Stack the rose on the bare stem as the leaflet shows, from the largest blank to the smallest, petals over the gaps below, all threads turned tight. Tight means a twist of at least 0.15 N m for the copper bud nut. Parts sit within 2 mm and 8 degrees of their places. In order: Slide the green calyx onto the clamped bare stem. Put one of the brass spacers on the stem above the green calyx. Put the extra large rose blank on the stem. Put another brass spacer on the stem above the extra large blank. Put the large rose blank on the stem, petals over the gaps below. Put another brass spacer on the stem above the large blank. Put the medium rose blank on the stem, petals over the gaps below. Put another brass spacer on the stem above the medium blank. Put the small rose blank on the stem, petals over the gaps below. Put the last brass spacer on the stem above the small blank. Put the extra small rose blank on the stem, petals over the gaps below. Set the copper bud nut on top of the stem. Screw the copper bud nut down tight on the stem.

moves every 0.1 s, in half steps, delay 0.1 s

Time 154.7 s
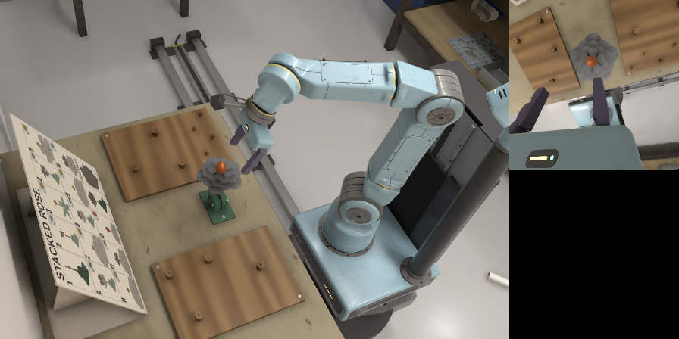C551 R523736454456588485469501595072e625695461

R527488505491498531500
R526490507489498530500
R526492507490498528500
R516496504495498518500
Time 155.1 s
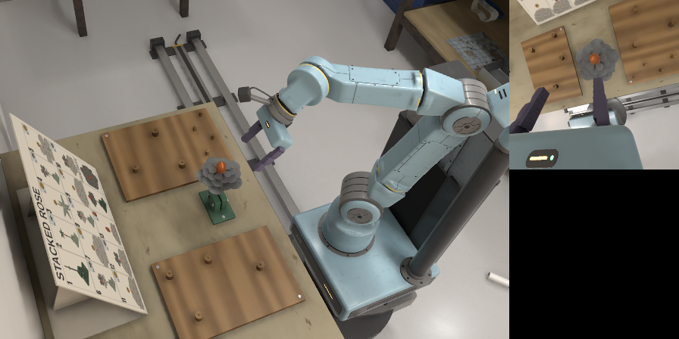C551 R529733455437574478467501594072e640698459

R506500501
R500502500500500500500
hold
hold
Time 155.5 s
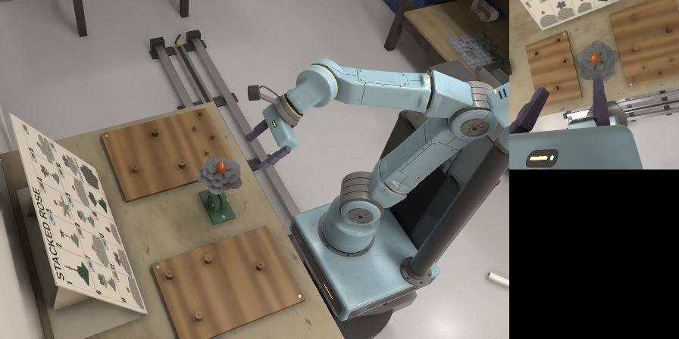C551 R531733455433571476467500594072e646700459

hold
hold
hold
hold
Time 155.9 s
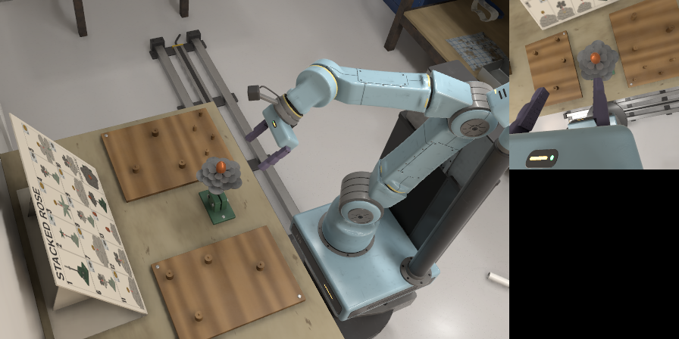C551 R531733455433571476467500594072e645700459

hold
